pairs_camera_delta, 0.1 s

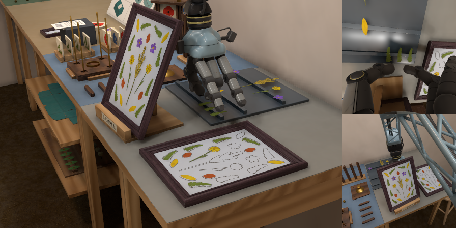R 85 -46 1241, 9 94 34, 44 27 -86, 20, tips 0 -23 158, 30 123 159, 0 21 160, -30 124 157. Camera 560, -4 -90 -44

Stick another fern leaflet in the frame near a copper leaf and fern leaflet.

position x=-8 y=+2 z=+26 rotation rx=-0.6 ry=-5.2 rz=-2.8 grip=+1 thumb thumb_x=+0 thumb_y=+0 thumb_z=+0 index index_x=+0 index_y=+2 index_z=-2 middle middle_x=+0 middle_y=-1 middle_z=+0 ring ring_x=+0 ring_y=+0 ring_z=+0
